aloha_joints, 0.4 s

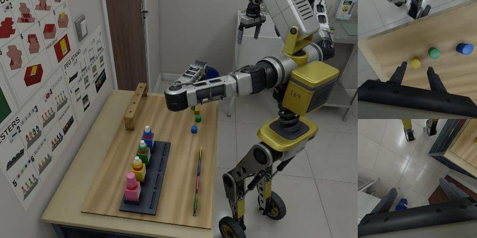R joints 132 32 -109 103 -55 87 -115, 389 -109 295, 0 0 -100, 0 100 0, 110. L joints 68 73 -80 132 78 -86 77, 314 266 65, 0 1 -100, -31 95 1, 53. Torso joints 441. Base. Camera -541 986 899, 62 -45 -64, -57 -82 2
[1.178, 1.273, -1.390, 2.307, 1.354, -1.508, 1.343, 0.48, 2.302, 0.554, -1.906, 1.803, -0.961, 1.524, -2.013, 1.00, 0.441, 0.000, 0.000, 0.000]

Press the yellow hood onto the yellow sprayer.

[1.172, 1.260, -1.393, 2.302, 1.344, -1.502, 1.350, 0.48, 2.301, 0.554, -1.906, 1.803, -0.961, 1.524, -2.013, 1.00, 0.441, 0.000, 0.000, 0.000]
